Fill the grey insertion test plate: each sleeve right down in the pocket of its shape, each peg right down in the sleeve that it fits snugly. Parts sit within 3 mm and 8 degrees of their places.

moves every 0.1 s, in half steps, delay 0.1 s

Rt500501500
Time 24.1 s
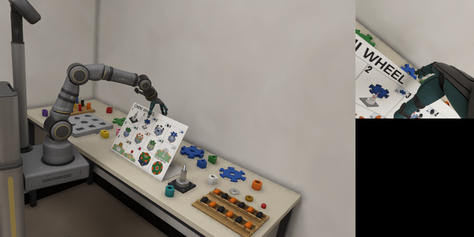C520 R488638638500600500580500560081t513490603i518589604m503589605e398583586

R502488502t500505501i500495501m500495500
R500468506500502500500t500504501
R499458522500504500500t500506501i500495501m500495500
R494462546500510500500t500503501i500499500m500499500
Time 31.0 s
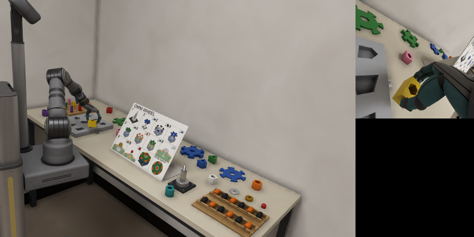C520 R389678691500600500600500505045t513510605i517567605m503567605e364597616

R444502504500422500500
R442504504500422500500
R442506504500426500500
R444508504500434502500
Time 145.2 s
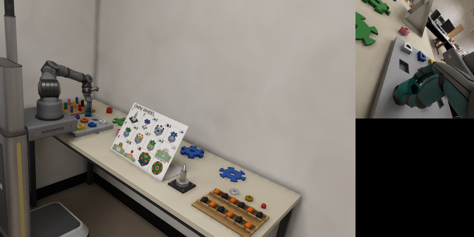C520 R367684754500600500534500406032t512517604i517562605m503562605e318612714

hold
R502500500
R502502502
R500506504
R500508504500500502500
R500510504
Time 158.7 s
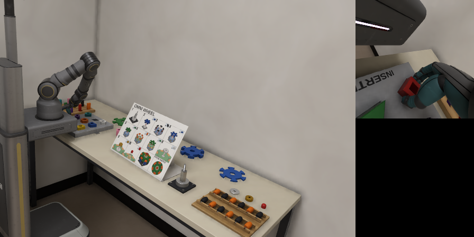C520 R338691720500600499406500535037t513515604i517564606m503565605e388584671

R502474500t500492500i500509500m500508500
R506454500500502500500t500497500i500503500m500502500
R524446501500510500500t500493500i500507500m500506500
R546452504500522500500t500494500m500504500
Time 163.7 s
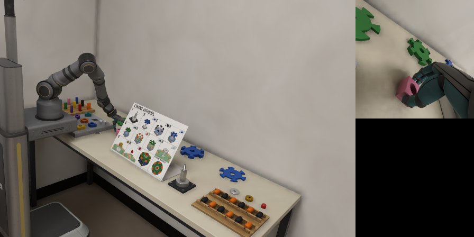C520 R429693703500600500597500522032t513516605i518561606m503561606e391583651

Rt502521494i500489497m500497498
R498488504500496500500t502521494i500487497m500494498
R492468512500490500500t502521494i499485496m500491498
R479446525500476500500i499484496e462458498
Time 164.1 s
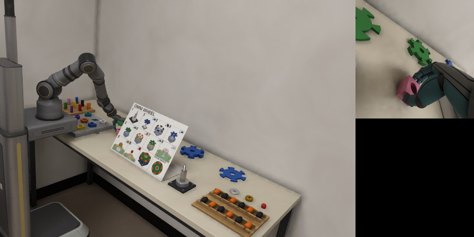C520 R429693704500600500597500523031t513519604i518562605m503562605e390583651

R464432543500458500500e448446502
R452432554500442500500e444446502
R446438558500430500500e446452504
R442454558500422500500e458466500
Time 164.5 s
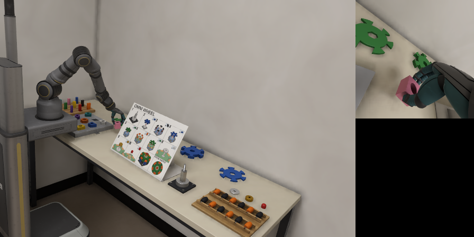C520 R424683710500600500589500545030t513519604i517561605m503561605e383575652

R442470554500418500500e474482499
R444482550500418502500e490494498
R444490546500418502500
R446494544500418502500
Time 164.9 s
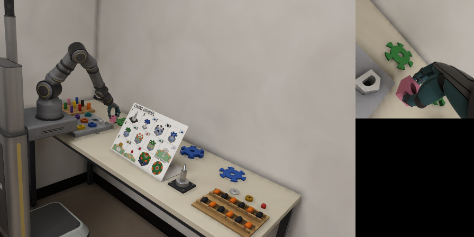C520 R414678719500600500561500579030t513519604i517561605m503561605e378571652

R446498542500418500500
R446500540500418500500
R444500538500418500500
R440500538500418502500
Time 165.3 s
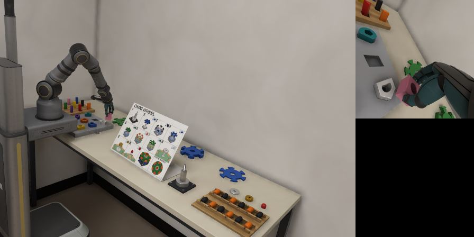C520 R406677726501600499520500598030t513519604i517561605m503561605e380572652

R438500538500418502500
R434500537500418502500e517518537
R430500537500418502500
R429504535500422502500
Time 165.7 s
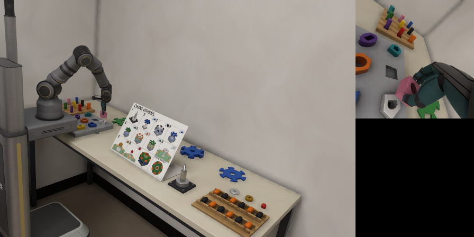C520 R396677733500600499474501596030t513519604i517561605m503561605e383575656

R429514531500430500500
R439526526500444500500
R451540520500460500500
R469538513500476502500
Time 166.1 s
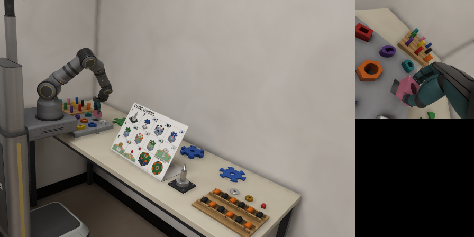C520 R385680738501600499440501580030t513519604i517561605m503561605e386579664

R484526507
hold
R498502500
Rt501521494
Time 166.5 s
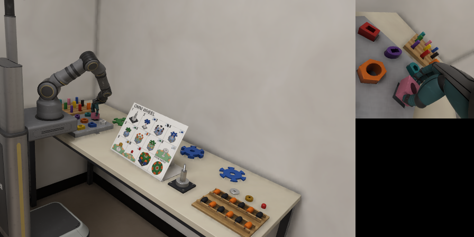C520 R382684739500600499434500575030t513519604i517561605m503561605e389583667

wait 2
R502502500502500498500
R504504500502498498500
R504506500
R504506498502498498500
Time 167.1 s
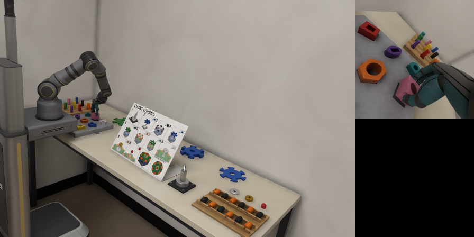C520 R382684739500600500434500575030t513519604i517561605m503561605e389583667

R502508498
R502512498
R502514500
R502514500
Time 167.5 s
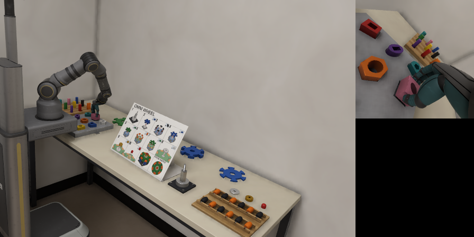C520 R382686739501600501433500574030t513519604i517561605m503561605e390584667

R500514500
R500514500
R502518500
R502516500
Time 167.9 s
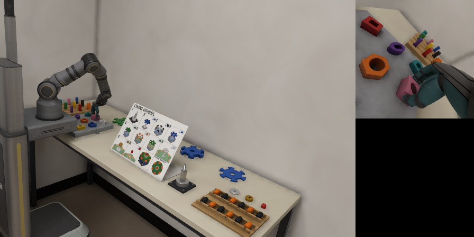C520 R382688739501600501433500574030t513518604i517561605m503561605e391586667

R502514500
R500514500
hold
hold
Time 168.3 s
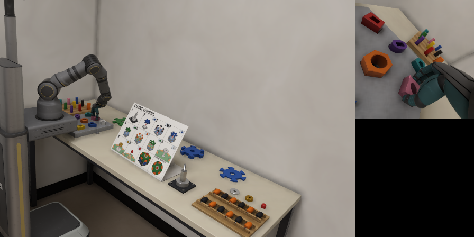C520 R382691739501600501433500574030t513518604i517561605m503561605e392587668

R502502500
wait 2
Rt500511498i500493499m501496499
R502500500t500499500i500499500m500499500
R502498500i500501500m500501500
Rt500499500i500502500m500502500
Rt500499500i500502500m500503500
R500492500t500498500i500503500m500503500
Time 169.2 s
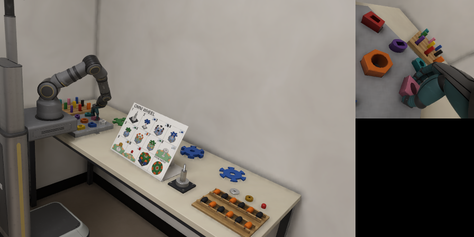C520 R382691739501600501433500574035t513516605i518563605m503563605e392588668

R498474502t500491500i500508500m500508500
R494456504t500497500i500502500m500501500
R483446517500502500500t500499500i500499500
R467448533500504500500
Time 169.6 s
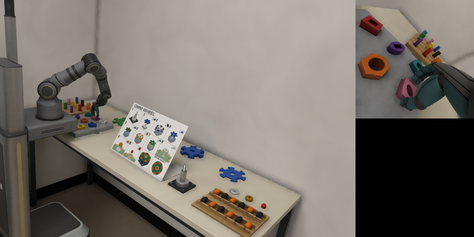C520 R382687739502600501433500574044t513511605i518568605m503568605e391585667

R440454558500508502500t500502500
R417460579500514502500
R398464596500520502500
R390468606500524500500
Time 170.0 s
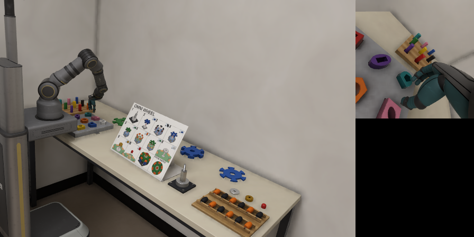C520 R372680749501600501437500578040t513513605i518565605m503566605e385581671

R384472607500526500500
R384474609500526500500
R382478609500528500500
R383480611502528500500
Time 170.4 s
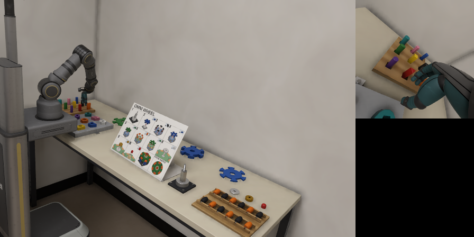C520 R352675769501600499450501587040t513513605i518565605m503566605e370578688

R381486611502530500500
R383490611502528502500
R383496611502528500500
R385500609502526500500
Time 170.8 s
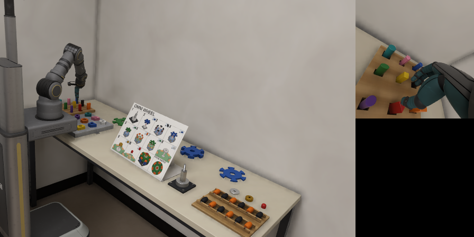C520 R333673787500600499465501594040t513513605i518565605m503566605e351580701

R392504602502522500500
R404510588502518500500
R431520567
R456530544502508498500
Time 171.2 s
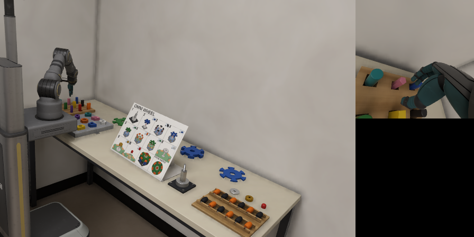C520 R318674801499600499474500597040t513513605i518565605m503566605e337588708

R479528523
hold
hold
hold
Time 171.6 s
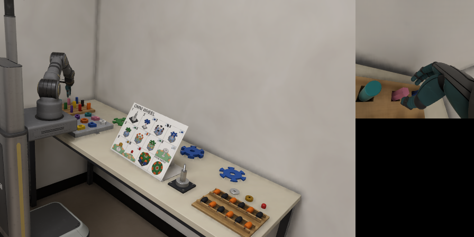C520 R314678806500600500477500597040t513513605i518565605m503566605e331595711

hold
hold
hold
R504498500
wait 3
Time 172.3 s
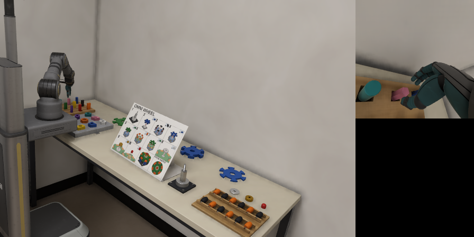C520 R314678806500600500477500597040t513513605i518565605m503566605e331595712

R504518502t500503500i500497500m500497500
R504536504t500505500i500495500m500495500
R504550504i500495500m500495500
R502546504t500504499m500499499
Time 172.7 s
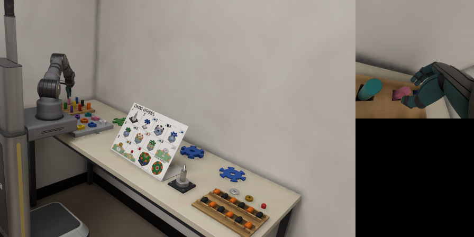C520 R314681806500600500477500597034t513516605i518562605m503562605e331597712

R502532500t500510498i500493499m500497499
Rt500502500i500498500m500499500
Rt500506499i500496499m500497500
R502500498t500496501i500503501m500500501
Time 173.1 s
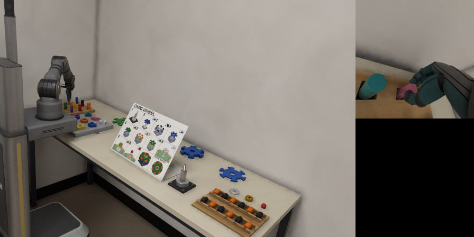C520 R314687807500600500477500597024t513522604i518557605m503560605e331601714

Ri500503500
hold
Rt499500500i500499500m500498500
R500498498498500502500t500501500
Rt500505500i500495500m500494500
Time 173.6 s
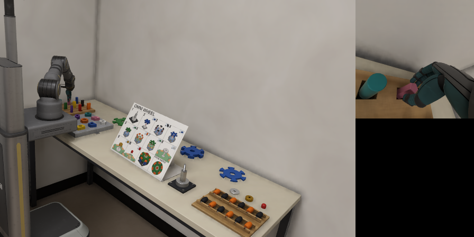C520 R315687807500600500477500597027t513520604i518559605m503559605e331601714

Rt500505500i500495500
R500498498500500500500t500505500i500495500m500495500
Rt500504500i500495500m500494500
Rt500504500i500494500m500494500
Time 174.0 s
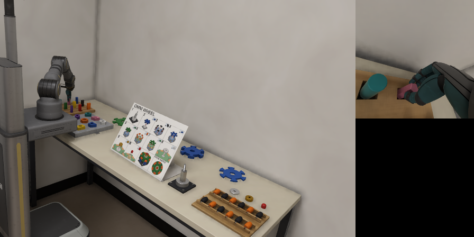C520 R314687806500600499477501597016t513525605i518553606m503552606e331601714

Rt500501500i500499500m500496500
Rt500507498i500496499m500499499
Rt501514496i500493497m500498498
Rt502518494i499490496m500496497
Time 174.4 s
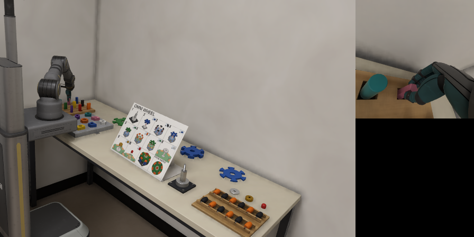C520 R314687806500600499477501597014t513525605i518551606m503551606e331601714

Rt501516494
R504486498t501516494i499489496m501493497
R506462494
R519430483t501515495i500488496
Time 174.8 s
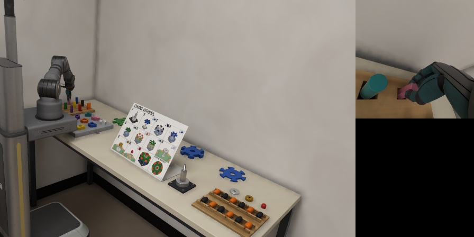C520 R314686806500600499477501597011t513527604i517551605m503551605e331601714

R538402463500498500500
R556398446e532402447
R567414433500496500500e542406442
R581444419500496500500
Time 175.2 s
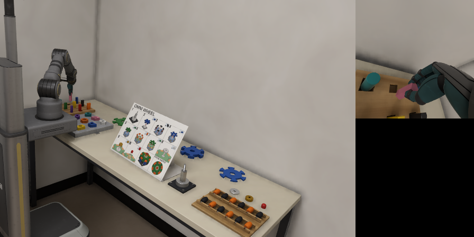C520 R320672801500600500476500597011t513527604i518551605m504551605e335589709

R598470404498494500500
R615488389498494500500
R623496379498492500500
R625502375498492500500
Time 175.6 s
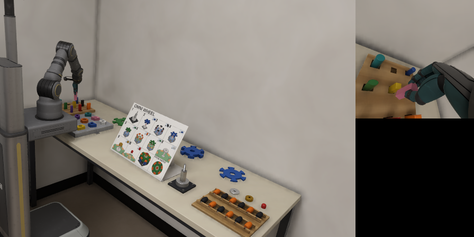C520 R338667783500600500473500596011t513527604i519551605m504551605e349574695

R625506375498492500500
R621512379498492502500
R613518384500492502500
R594524404
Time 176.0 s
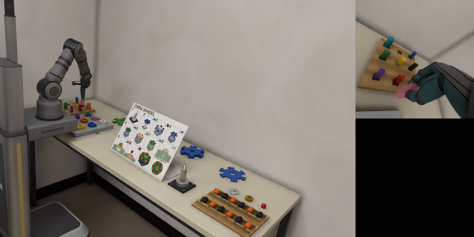C520 R354668766500600500469500595011t513527604i519551605m504551605e361570684

R569534429
R542532458
R521522481498498500500
R508510492
